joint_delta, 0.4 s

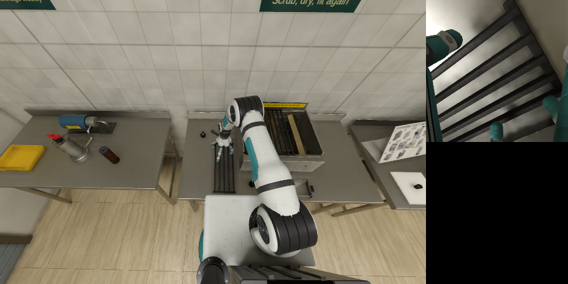R joints -12 74 79 1 26 102, 614 120 37, 0 1 -100, -2 -100 -1, 121, tips 0 -69 147, 110 -36 131, 40 56 147, -40 55 146, -113 -37 129. Torso joints 871. Base. Camera 14 189 1044, 54 0 -84, 1 -100 0

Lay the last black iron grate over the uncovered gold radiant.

R499534471500494500498t500501500i502499497m500500500r502498500l499500500 B500500500
